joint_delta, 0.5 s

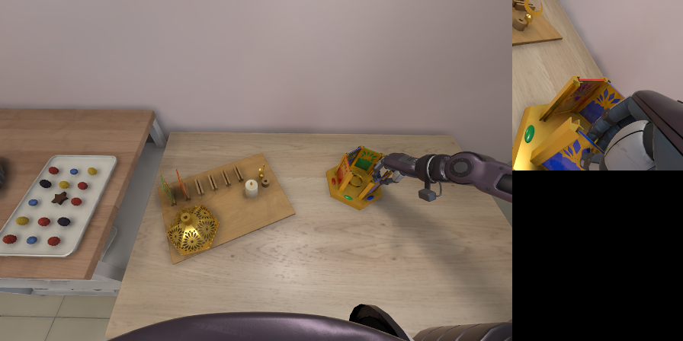R joints 87 82 -117 99 108 -22 -32, 444 -348 110, 5 5 -100, 84 53 6, 5, tips 13 30 104, 20 48 105, 5 48 105, -9 36 47, -18 35 42. Torso joints 672. Base. Head 0 56. Camera 121 -3 631, 56 0 -83, 0 -100 0

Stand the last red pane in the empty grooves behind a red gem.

R515512508513482479520510t500494500i500506500m500505500r500499507l500498504 B500500500
